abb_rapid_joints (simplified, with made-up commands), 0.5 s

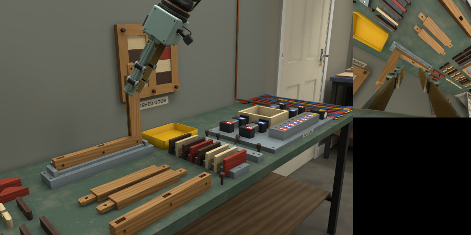R joints -15 28 112 45 14 -56, 832 283 259, 43 30 -85, -51 86 5, 49. Torso joints 135. Base. Camera 87 803 412, 71 -65 -28, -69 -73 -3
MoveAbsJ [-15.4,28.0,111.8,44.8,14.3,-55.7], v10, fine, tool0;
g_MoveTo 49.4;
Set_torso [134.6];
Set_base [0.0,0.0,0.0];

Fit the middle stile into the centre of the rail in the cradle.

MoveAbsJ [-16.7,33.5,102.6,25.1,31.6,-50.5], v200, fine, tool0;
